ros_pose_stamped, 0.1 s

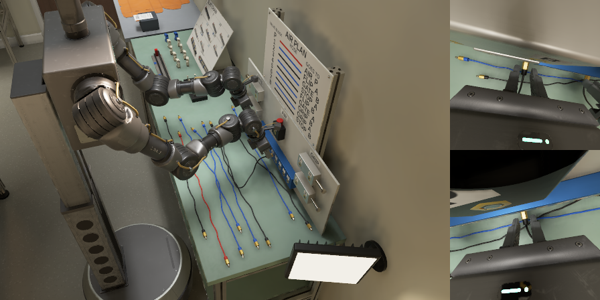R 637 -78 81, 41 1 -91, 1 -100 0, 22. L 636 129 135, 40 0 -91, 1 -100 0, 22. Base. Camera 146 -1047 1177, 22 67 -71, 95 -31 0
right_pose: {position: {x: 0.6372, y: -0.0778, z: 0.0813}, orientation: {x: -0.978, y: -0.006, z: -0.209, w: 0.001}}
right_gripper: {position: 0.0223}
left_pose: {position: {x: 0.6357, y: 0.1287, z: 0.1350}, orientation: {x: -0.978, y: -0.003, z: -0.207, w: 0.002}}
left_gripper: {position: 0.0223}
base: {forward: 0.0000, left: 0.0000, turn_left: 0.000}

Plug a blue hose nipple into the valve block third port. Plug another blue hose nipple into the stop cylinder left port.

right_pose: {position: {x: 0.6001, y: -0.0825, z: 0.1081}, orientation: {x: -0.978, y: 0.010, z: -0.209, w: -0.002}}
left_pose: {position: {x: 0.5979, y: 0.1322, z: 0.1506}, orientation: {x: -0.978, y: -0.019, z: -0.207, w: 0.005}}
left_gripper: {position: 0.0273}
base: {forward: 0.0002, left: 0.0000, turn_left: 0.000}
